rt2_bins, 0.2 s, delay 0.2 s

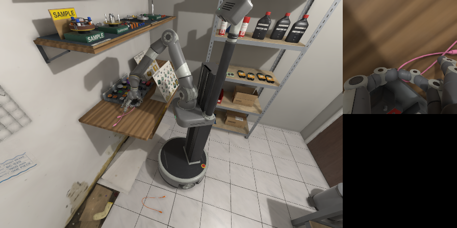R 480 -208 895, 13 3 -99, 93 34 14, 0, tips 0 -15 158, 30 95 177, 0 5 161, -30 103 174. Base. Camera 379 812 1689, -18 -72 -67, -98 20 5

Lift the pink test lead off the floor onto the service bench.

0 128 128 128 126 134 128 254 128 117 130 128 141 121 128 146 133 128 138 121 128 128 128
